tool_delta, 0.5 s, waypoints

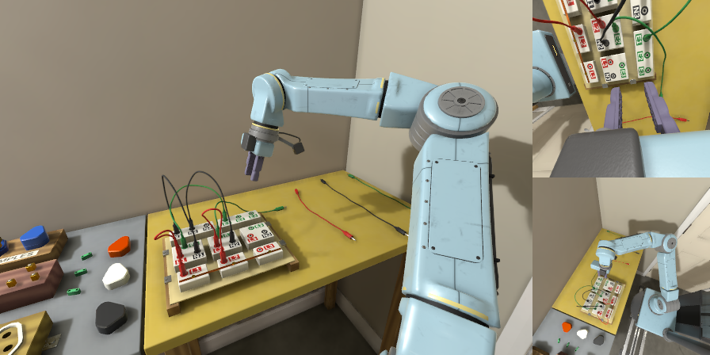R -38 234 539, -27 95 -13, -43 0 90, 30. Camera 426, -2 41 91, 100 4 0

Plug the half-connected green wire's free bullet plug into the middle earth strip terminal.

R423557571500430500500
